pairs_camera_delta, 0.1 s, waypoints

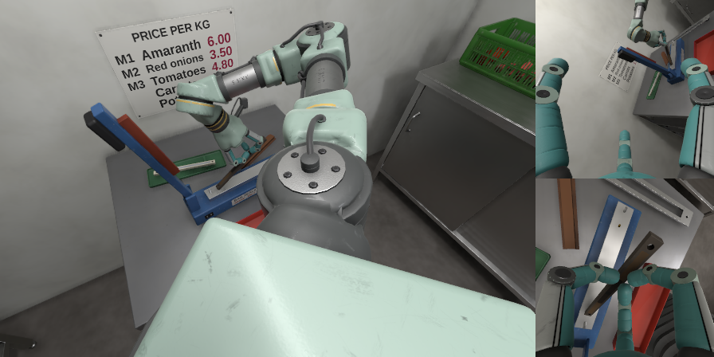R -52 -75 723, 44 40 81, 46 67 -58, 10, tips 0 -16 132, 10 7 131, -10 5 129. L -428 150 198, 38 -67 64, 83 55 8, 142, tips 0 82 147, 71 -41 147, -71 -41 147. Base. Head -73 51. Camera 694, 0 -63 -77

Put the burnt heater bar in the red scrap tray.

R: position x=+0 y=+1 z=+0 rotation rx=+0.1 ry=+0.1 rz=+0.2 grip=+2 thumb thumb_x=+0 thumb_y=+0 thumb_z=+0 index index_x=+2 index_y=+1 index_z=+1 middle middle_x=-3 middle_y=+2 middle_z=+3 | L: position x=+0 y=+0 z=-1 rotation rx=+0.1 ry=+0.0 rz=+0.0 | base forward=+0 left=+0 turn_left=+0.0 | head pan=+0.5 tilt=-0.1
